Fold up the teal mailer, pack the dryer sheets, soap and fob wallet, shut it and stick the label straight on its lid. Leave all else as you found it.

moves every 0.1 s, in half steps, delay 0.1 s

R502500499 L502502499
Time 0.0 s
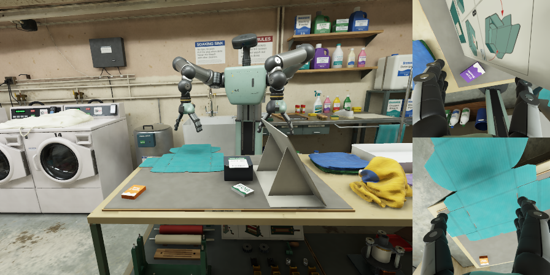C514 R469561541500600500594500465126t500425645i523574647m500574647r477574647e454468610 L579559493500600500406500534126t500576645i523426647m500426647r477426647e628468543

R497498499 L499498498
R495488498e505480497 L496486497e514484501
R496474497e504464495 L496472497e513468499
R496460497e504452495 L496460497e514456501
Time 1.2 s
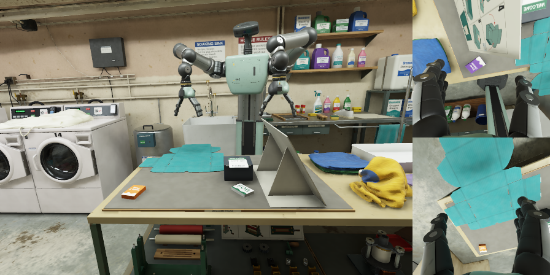C514 R471539541500600500594500465126t500425645i523574647m500574647r477574647e455448610 L581537493500600500406500534126t500576645i523426647m500426647r477426647e628448543

R497470499e505456497 L499470498e525462500
R497484499e504468495 L497484499e524474498
hold
hold
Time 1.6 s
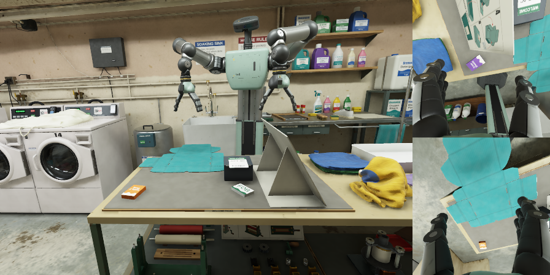C514 R471533541500600500594500465126t500425645i523574647m500574647r477574647e455441610 L581531493500600500406500534126t500576645i523426647m500426647r477426647e628440543

hold
hold
R496502497
B501498501
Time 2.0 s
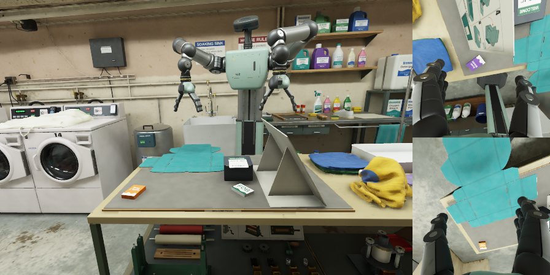C514 R471534541500600500594500465126t500425645i523574647m500574647r477574647e455441609 L581531493500600500406500534126t500576645i523426647m500426647r477426647e628440542

B503492504
B507483508
R495504498 B512473513
B516463516
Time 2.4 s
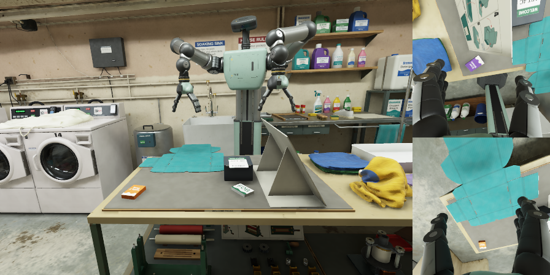C514 R467535538500600500594500467126t500425645i523574647m500574647r477574647e452441608 L579532492500600500405500532126t500576645i523426647m500426647r477426647e627440543

B519455519
B521448523
B523443525
B525435523
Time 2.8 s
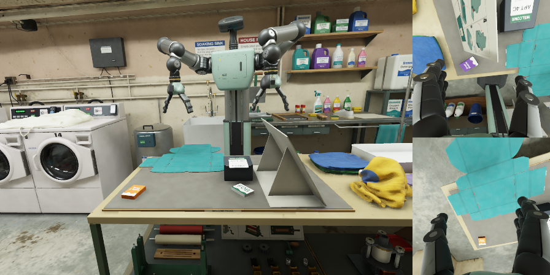C514 R456533531500600499597500474126t500425645i523574647m500574647r477574647e438440598 L570530493500600499403500525126t500576645i523426647m500426647r477426647e620440546

B525435528
B529437531
B530439532
B528442530
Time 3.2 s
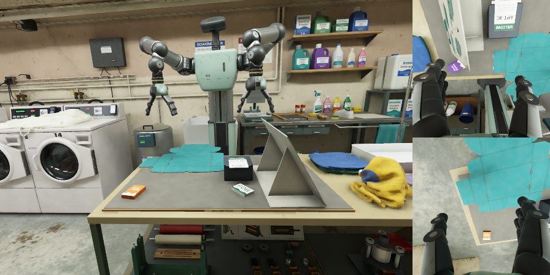C514 R436535517500600500598500482126t500425645i523574647m500574647r477574647e416441583 L552532488501600500402500518126t500576645i523426647m500426647r477426647e596441547

B525444529
B521448527
B520452523
B517458519
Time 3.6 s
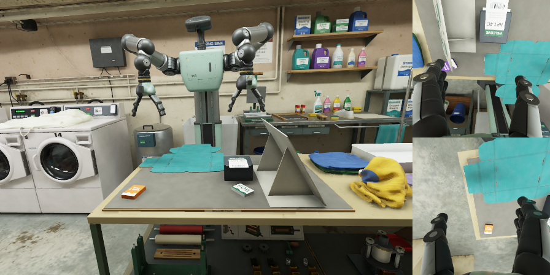C514 R423533506500600499600500490126t500425645i523574647m500574647r477574647e396440567 L542530487500600499400500509126t500576645i523426647m500426647r477426647e582441547

B515466516
B513476513
B509484509
hold
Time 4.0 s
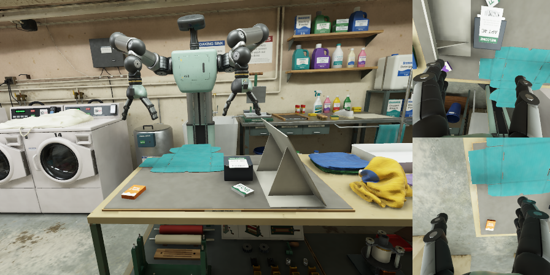C514 R417536494500600501600501495126t500425645i523574647m500574647r477574647e383440558 L536534480500600501400500504126t500576645i523426647m500426647r477426647e570440547

hold
hold
hold
hold
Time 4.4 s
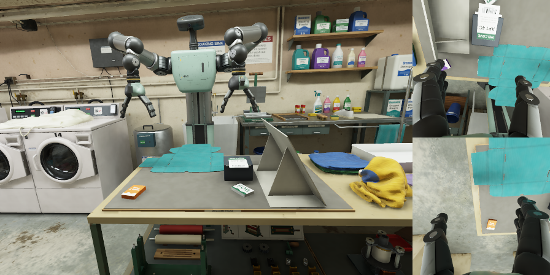C514 R415533498500600499600500495126t500425645i523574647m500574647r477574647e379439559 L534531485500600499400500504126t500576645i523426647m500426647r477426647e570439547

hold
hold
hold
hold
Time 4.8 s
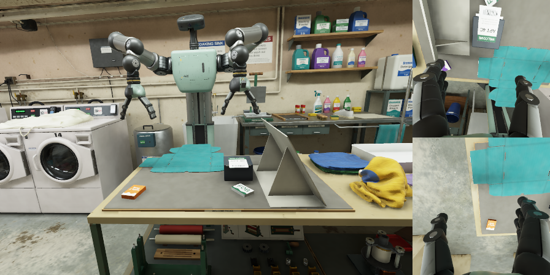C514 R415535495500600500600500495126t500425645i523574647m500574647r477574647e380440558 L535532482500600500400500504126t500576645i523426647m500426647r477426647e569440547

hold
E500501
E505514
E515541
